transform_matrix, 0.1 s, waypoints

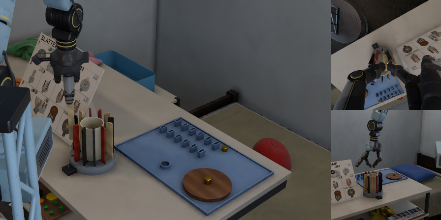R 601 -58 261, 8 2 -100, 96 26 8, 0, tips 0 -12 175, 30 104 173, 0 11 177, -30 104 173. Base. Camera -799 -397 1053, 86 2 -51, 5 -100 5
matrix: -0.266 0.961 0.079 0.601 0.964 0.265 0.019 -0.058 -0.002 0.081 -0.997 0.261; gripper: 0.000; thumb: 0.000 -0.012 0.175; index: 0.030 0.104 0.173; middle: 0.000 0.011 0.177; ring: -0.030 0.104 0.173
base: 0.000 0.000 0.000

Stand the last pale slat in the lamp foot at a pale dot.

matrix: -0.288 0.954 0.085 0.601 0.958 0.287 0.024 -0.058 -0.001 0.088 -0.996 0.208; thumb: 0.000 0.000 0.169; index: 0.030 0.108 0.170; middle: 0.000 -0.009 0.167; ring: -0.030 0.108 0.170
base: 0.001 0.000 0.000
